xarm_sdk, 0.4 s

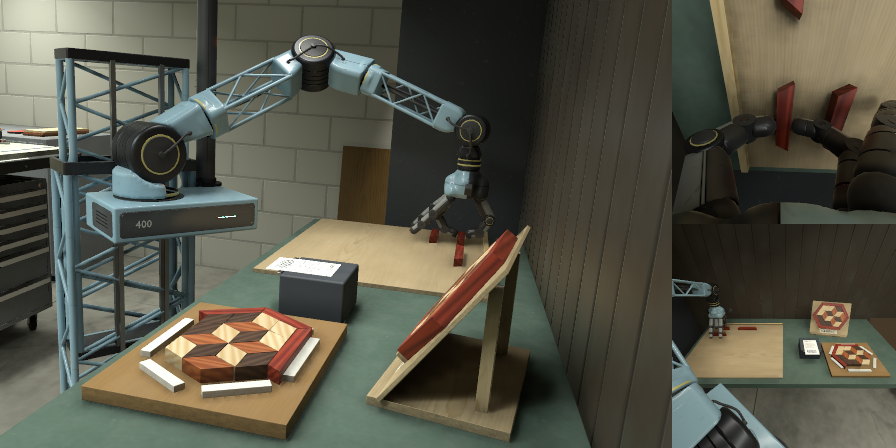R 446 691 26, 0 0 -100, -78 -62 0, 18, tips 0 -22 158, 30 122 159, 0 19 160, -30 125 157. Base. Camera 1388 -508 361, -76 62 -21, 62 78 6
arm.set_servo_cartesian([446.3, 691.5, 25.9, 179.8, 0.0, -51.6])
arm.set_gripper_position(101)
arm.move_thumb(0.0, -22.1, 157.7)
arm.move_index(30.3, 122.3, 159.2)
arm.move_middle(0.0, 19.3, 160.0)
arm.move_ring(-30.3, 124.8, 156.7)
base.move(0.0, 0.0, 0.0)

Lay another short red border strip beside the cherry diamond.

arm.set_servo_cartesian([446.2, 691.2, 26.3, 179.8, 0.1, -51.6])
arm.set_gripper_position(0)
arm.move_thumb(0.0, -17.1, 157.7)
arm.move_index(30.3, 124.1, 157.8)
arm.move_middle(0.0, 13.4, 160.0)
arm.move_ring(-30.3, 124.3, 157.2)
base.move(-0.1, 0.2, 0.0)
